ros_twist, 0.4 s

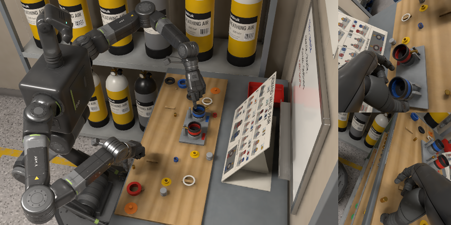R 327 -149 884, 0 0 -100, 21 98 0, 47, tips 15 4 124, 15 89 125, 6 44 74, -10 41 66, -22 39 59. L 516 179 955, 0 0 -100, -46 89 0, 50, tips 15 -3 125, 15 -91 126, 7 -44 74, -10 -40 66, -21 -39 59. Base. Camera 735 -979 2049, -19 68 -70, 97 23 -5

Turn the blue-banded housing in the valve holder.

right_twist: {linear: {x: 0.001, y: 0.000, z: 0.000}, angular: {x: 0.00, y: 0.00, z: 0.00}}
right_gripper: {position: 0.047}
right_thumb: {thumb_x: 0.000, thumb_y: 0.000, thumb_z: 0.000}
right_index: {index_x: 0.000, index_y: 0.000, index_z: 0.000}
right_middle: {middle_x: 0.000, middle_y: 0.000, middle_z: 0.000}
right_ring: {ring_x: 0.000, ring_y: 0.000, ring_z: 0.000}
right_little: {little_x: 0.000, little_y: 0.000, little_z: 0.000}
left_twist: {linear: {x: 0.059, y: -0.002, z: -0.022}, angular: {x: 0.00, y: 0.02, z: -0.66}}
left_gripper: {position: 0.050}
left_thumb: {thumb_x: 0.000, thumb_y: 0.000, thumb_z: 0.000}
left_index: {index_x: 0.000, index_y: 0.000, index_z: 0.000}
left_middle: {middle_x: 0.000, middle_y: 0.000, middle_z: 0.000}
left_ring: {ring_x: 0.000, ring_y: 0.000, ring_z: 0.000}
left_little: {little_x: 0.000, little_y: 0.000, little_z: 0.000}
cmd_vel: {linear: {x: 0.000, y: 0.000}, angular: {z: 0.000}}
